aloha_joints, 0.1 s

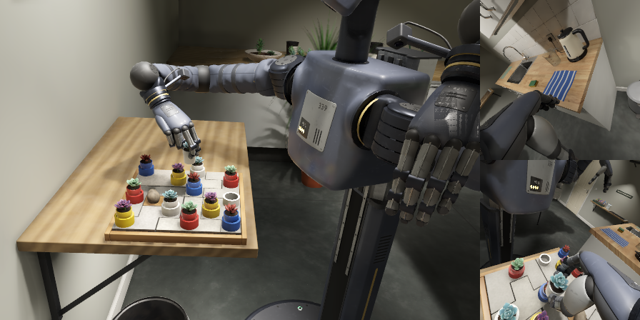R joints 67 57 -61 110 123 -88 -49, 374 -179 1005, -25 1 -97, -28 96 9, 30, tips 16 23 124, 24 67 125, 7 67 125, -10 42 58, -22 41 53. L joints 96 108 -31 141 107 -114 61, 230 398 1190, 0 0 -100, -87 -50 0, 96, tips 15 12 123, 21 -106 124, 4 -106 125, -13 -107 122, -28 -104 102. Torso joints 680. Camera 591 691 1410, -35 -83 -43, -93 36 6
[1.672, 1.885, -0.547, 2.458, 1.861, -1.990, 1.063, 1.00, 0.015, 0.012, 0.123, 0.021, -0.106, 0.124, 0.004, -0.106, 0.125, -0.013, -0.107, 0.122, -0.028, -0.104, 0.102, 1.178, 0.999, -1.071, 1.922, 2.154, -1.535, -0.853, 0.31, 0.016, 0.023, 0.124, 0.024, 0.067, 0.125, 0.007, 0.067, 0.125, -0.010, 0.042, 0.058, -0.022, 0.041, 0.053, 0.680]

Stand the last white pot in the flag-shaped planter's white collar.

[1.672, 1.884, -0.546, 2.457, 1.861, -1.991, 1.063, 1.00, 0.015, 0.012, 0.123, 0.021, -0.106, 0.124, 0.004, -0.106, 0.125, -0.013, -0.107, 0.122, -0.028, -0.104, 0.102, 1.194, 0.920, -1.088, 1.921, 2.166, -1.604, -0.901, 0.15, 0.017, 0.031, 0.123, 0.023, 0.063, 0.125, 0.006, 0.064, 0.125, -0.010, 0.042, 0.059, -0.021, 0.040, 0.053, 0.680]
